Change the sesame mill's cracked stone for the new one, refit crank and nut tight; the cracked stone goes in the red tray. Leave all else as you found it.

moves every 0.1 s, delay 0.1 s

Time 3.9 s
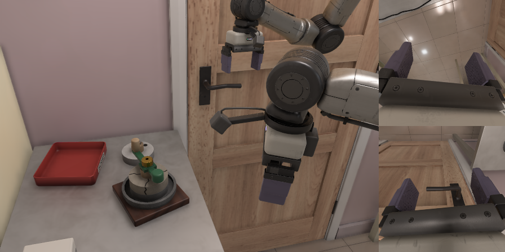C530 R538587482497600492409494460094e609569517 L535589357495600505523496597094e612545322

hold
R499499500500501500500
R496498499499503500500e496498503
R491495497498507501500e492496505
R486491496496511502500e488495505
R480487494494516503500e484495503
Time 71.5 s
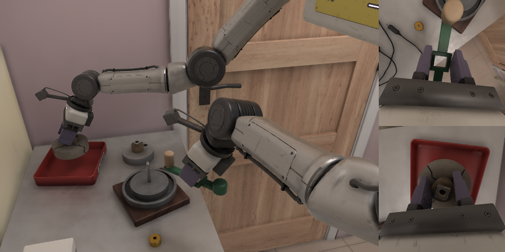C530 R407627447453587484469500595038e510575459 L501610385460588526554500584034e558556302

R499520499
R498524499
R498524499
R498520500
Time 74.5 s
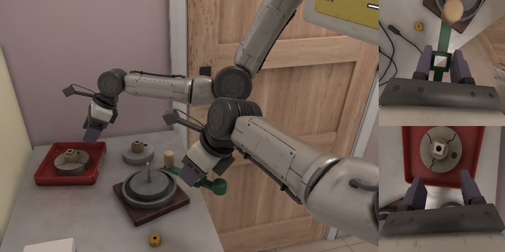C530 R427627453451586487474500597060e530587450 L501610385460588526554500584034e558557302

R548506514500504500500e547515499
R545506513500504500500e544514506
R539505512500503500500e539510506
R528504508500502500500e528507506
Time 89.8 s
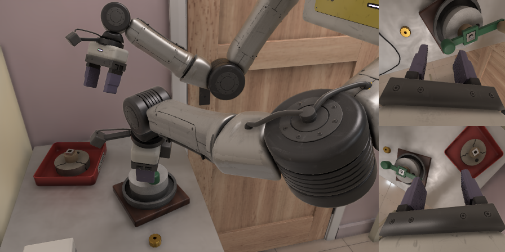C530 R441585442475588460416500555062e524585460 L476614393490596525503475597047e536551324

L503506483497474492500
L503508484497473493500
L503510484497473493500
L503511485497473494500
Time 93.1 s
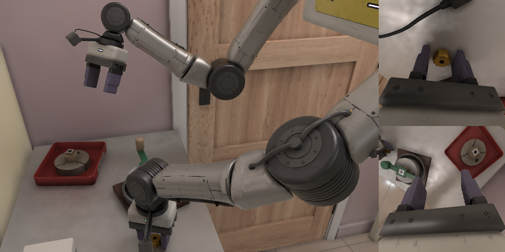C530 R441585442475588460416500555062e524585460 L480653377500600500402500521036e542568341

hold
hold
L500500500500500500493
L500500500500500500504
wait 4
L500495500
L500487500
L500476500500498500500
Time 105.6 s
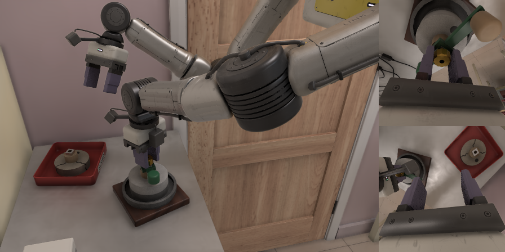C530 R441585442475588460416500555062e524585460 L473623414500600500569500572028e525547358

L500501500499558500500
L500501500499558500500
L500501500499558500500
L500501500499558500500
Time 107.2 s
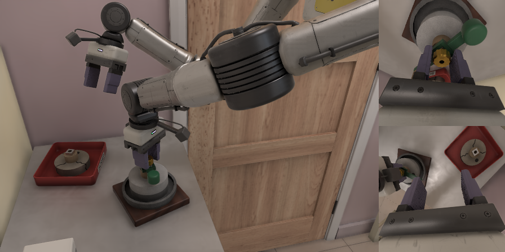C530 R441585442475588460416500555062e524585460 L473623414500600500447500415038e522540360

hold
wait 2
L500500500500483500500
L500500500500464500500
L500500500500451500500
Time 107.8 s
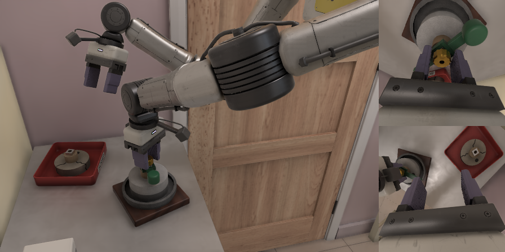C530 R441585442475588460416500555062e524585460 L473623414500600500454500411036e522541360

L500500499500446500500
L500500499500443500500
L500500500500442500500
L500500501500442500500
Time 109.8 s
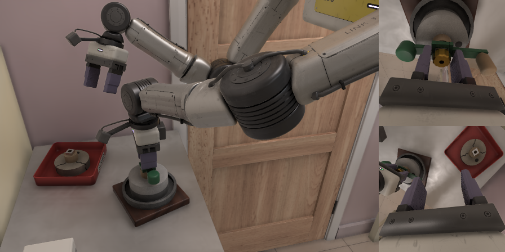C530 R441585442475588460416500555062e524585460 L473623414500600500461500592036e527551358

L500500500500442500500
L500500501500443500500
L501501500500443500500
L500500500500448500500
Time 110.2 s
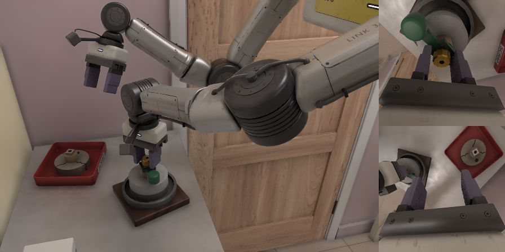C530 R441585442475588460416500555062e524585460 L473623414500600500406500534036e529554359

L500500500500455500487
L500500500499471500500
hold
L500500500500513500500
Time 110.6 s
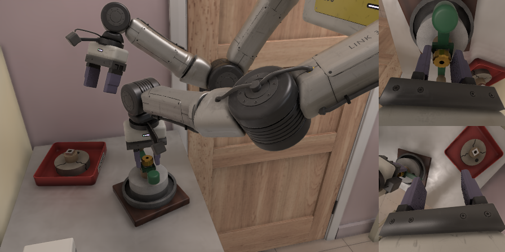C530 R441585442475588460416500555062e524585460 L473623414500600500404500473032e530557359

L500500500500534500500
L500500500500548500500
L500500500500555500500
L500500500500557500500
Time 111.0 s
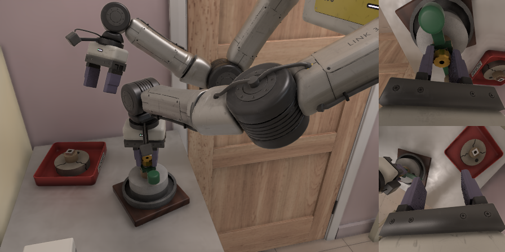C530 R441585442475588460416500555062e524585460 L473623414500600500401500511028e529555359

L500500500500558500500
L500500500500558500500
L500500500500558500500
L500500500500558500500
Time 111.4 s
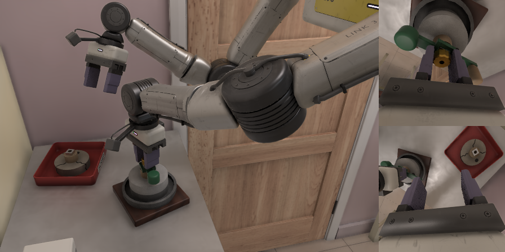C530 R441585442475588460416500555062e524585460 L473623414500600500440500580028e527552358

L500500500500558500500
L500500500499558500500
L500500500499558500500
L500500500500558500500
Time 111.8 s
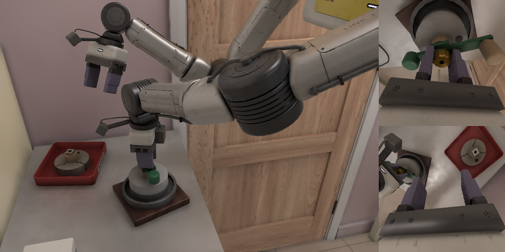C530 R441585442475588460416500555062e524585460 L473623414500600500518500598028e526549358

L500500500499558500500
L500500500499558500500
L500500500500558500500
L500500500500558500500
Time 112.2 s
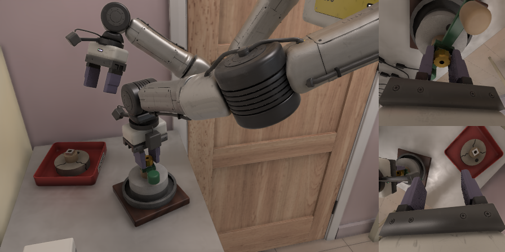C530 R441585442475588460416500555062e524585460 L473624414500600500585500553028e524546359

L500500500499558500500
L500500500500558500500
L500500500500558500500
L500500500500558500500
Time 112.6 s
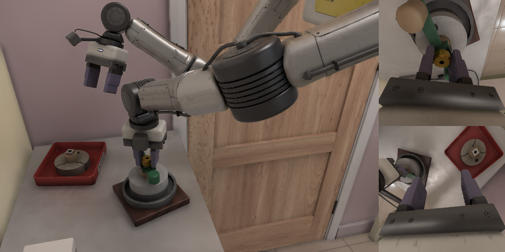C530 R441585442475588460416500555062e524585460 L473624414500600500597500474028e523544359

L500500500500558500500
L500500500500558500500
L500500500500558500500
L500500500500558500500
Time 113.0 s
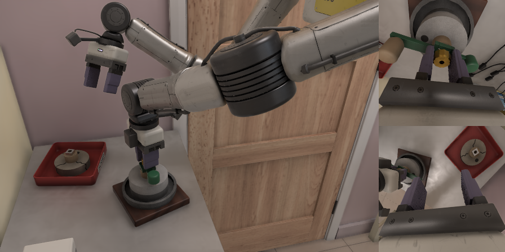C530 R441585442475588460416500555062e524585460 L473624414500600500547500411028e522542359

L500500500500557500500
L500500500500553500500
L500500500500545500510
L500500500500527500508
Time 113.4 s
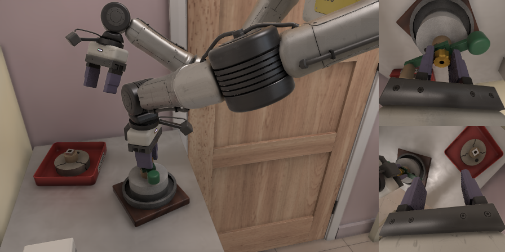C530 R441585442475588460416500555062e524585460 L473624414500600500469500405028e522541360

L500500500500511500500
hold
hold
hold
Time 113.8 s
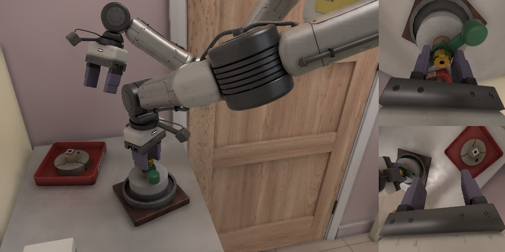C530 R441585442475588460416500555062e524585460 L473624414500600500446500416038e522541360

hold
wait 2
L500500500500482500500
L500500500500464500500
L500501500500451500500
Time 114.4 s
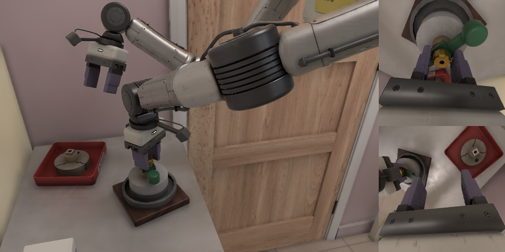C530 R441585442475588460416500555062e524585460 L473624414500600500454500411036e522541360

L500501500500446500500
L500500500500443500500
L500499500500443500500
L500500500500443500500
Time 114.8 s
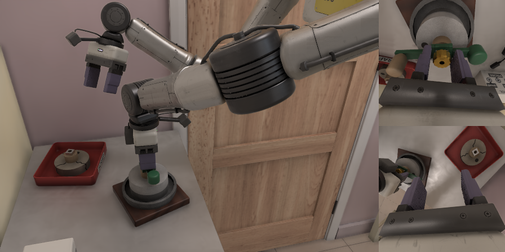C530 R441585442475588460416500555062e524585460 L473624414500600500526500403036e522542360

L500501500500443500500
L500500500500442500500
L500500500500442500500
L500500500500442500500
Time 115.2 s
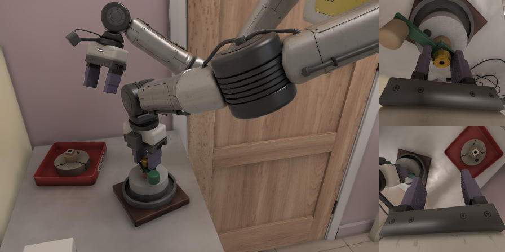C530 R441585442475588460416500555062e524585460 L473624414500600500588500453036e523543359

L500500500500442501500e504508498
L500500500500442500500
L500500500500443500500
L500500500500443500500
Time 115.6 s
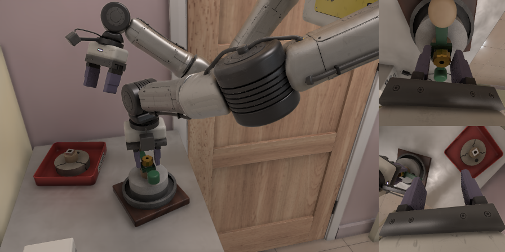C530 R441585442475588460416500555062e524585460 L473624414500600500594500533036e524546359

L500500500500442500500
L500500500500442500500
L500500500500442500500
L500500500500442500500
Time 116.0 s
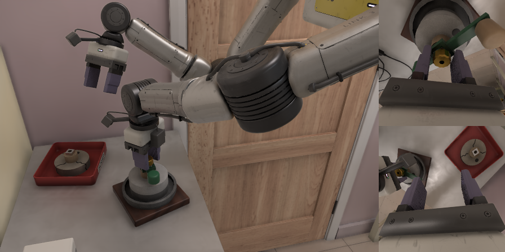C530 R441585442475588460416500555062e524585460 L473624414500600500541500591036e525548359

L500501500500443500500
L500500500500443500500
L500500500500443500500
L500500500500443500500
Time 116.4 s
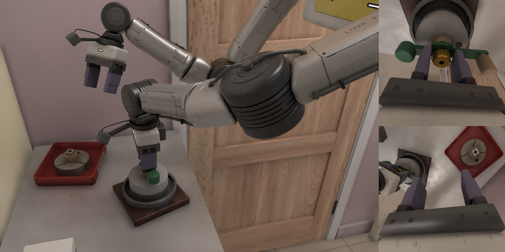C530 R441585442475588460416500555062e524585460 L473624414500600500461500592036e527551359

L500500500500442500500
L500500500500442500500
L500500500500443500500
L500500500500448500500
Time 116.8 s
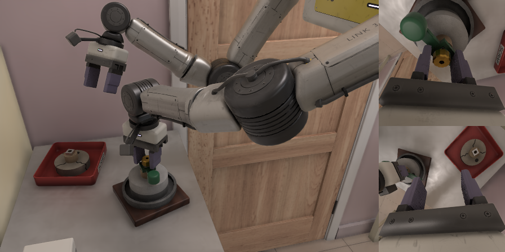C530 R441585442475588460416500555062e524585460 L473624414500600500406500534036e529554359

L500500500500455500487
L500500500500471500500
L500500500500489500500
L500500500500513500500
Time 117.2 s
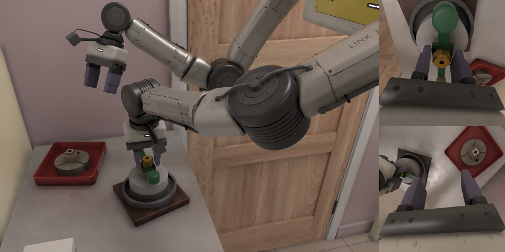C530 R441585442475588460416500555062e524585460 L473624414500600500404500473036e530557360

L500500500500533500500
L500500500500548500500
L500500500499555500494
L500501500499558500500
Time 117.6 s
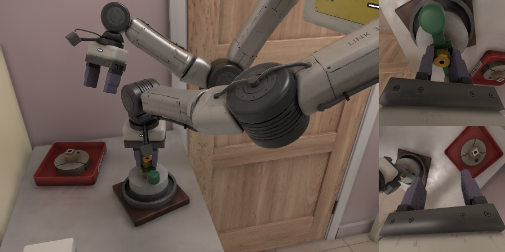C530 R441585442475588460416500555062e524585460 L473624414500600500401500511028e529555359

L500501500500558500500
L500501500500558500500
L500501500500558500500
L500501500500558500500
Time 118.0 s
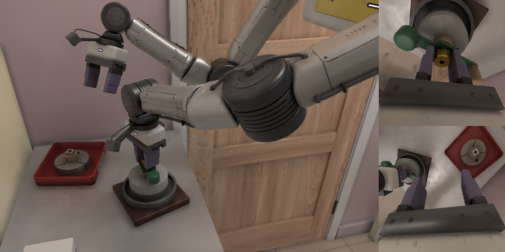C530 R441585442475588460416500555062e524585460 L473624414500600500440500580028e527552359

L500501500500558500500
L500501500500558500500
L500501500500558500500
L500501500500558500500
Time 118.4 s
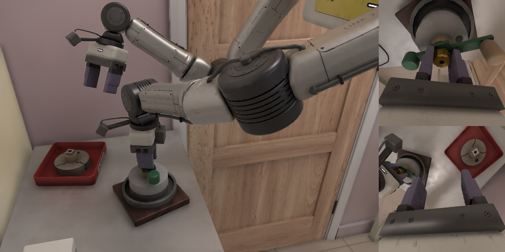C530 R441585442475588460416500555062e524585460 L473624414500600500518500598028e526549359

L500501500500558500500
L500501500500558500500
L500501500500558500500
L500501500500558500500
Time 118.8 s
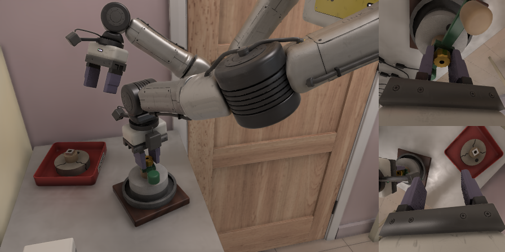C530 R441585442475588460416500555062e524585460 L473624414500600500585500553028e524546359

L500501500500558500500
L500501500500558500500
L500501500500558500500
L500501500500558500500
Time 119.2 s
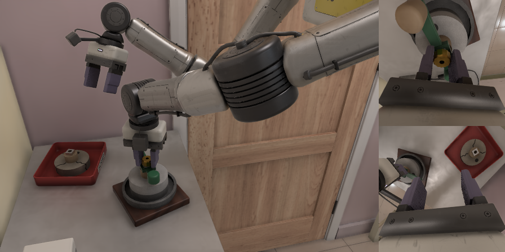C530 R441585442475588460416500555062e524585460 L473624414500600500597500474028e523544359

L500501500500558500500
L500501500500558500500
L500501500500558500500
L500501500500558500500
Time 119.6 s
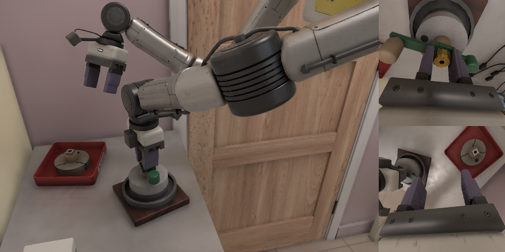C530 R441585442475588460416500555062e524585460 L473624414500600500547500412028e523542360

L500501500500557500500
L500501500500553500500
L500501500500545500510
L500501500500528500508
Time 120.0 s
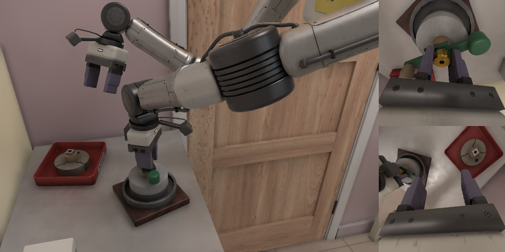C530 R441585442475588460416500555062e524585460 L473624414500600500469500405028e522541360

hold
hold
hold
hold
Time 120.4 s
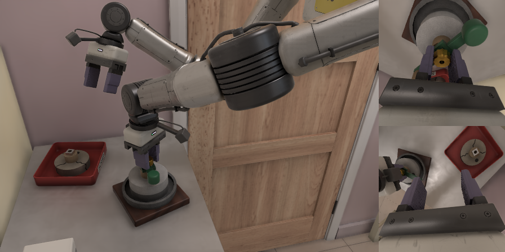C530 R441585442475588460416500555062e524585460 L473624414500600500446500416028e522541360

hold
hold
hold
hold
L500500500500483500500
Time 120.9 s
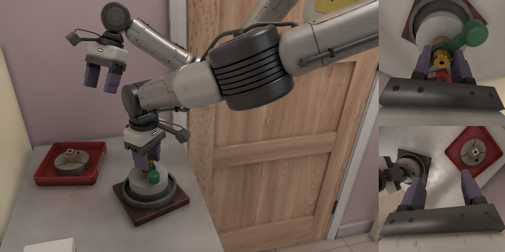C530 R441585442475588460416500555062e524585460 L473624414500600500447500415036e522541360

L500500500500464500500
L500500500500451500500
L500500500500446500500
L500500499500443500500
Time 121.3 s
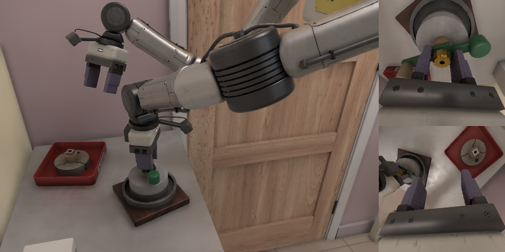C530 R441585442475588460416500555062e524585460 L473624414500600500496500400036e522541360

L500500499500442500500
L501500500500442500500
L501500501500443500500
L500500500500443500500
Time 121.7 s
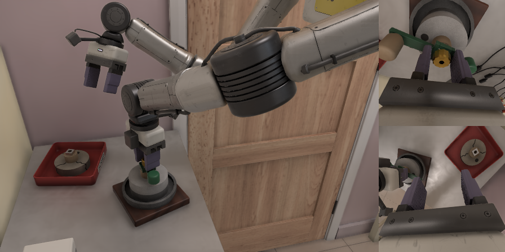C530 R441585442475588460416500555062e524585460 L473624414500600500570500429036e523543360

L499500500500442500500
L500500500500442500500
L500500500500443500500
L500500500500443500500
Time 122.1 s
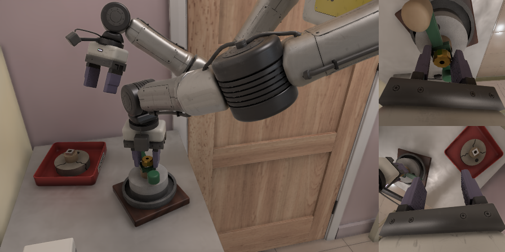C530 R441585442475588460416500555062e524585460 L473624414500600500600500503036e523544359

L500500500500442500500e504508498
L500499501500442500500
L500500500500442500500
L500500500500443501500
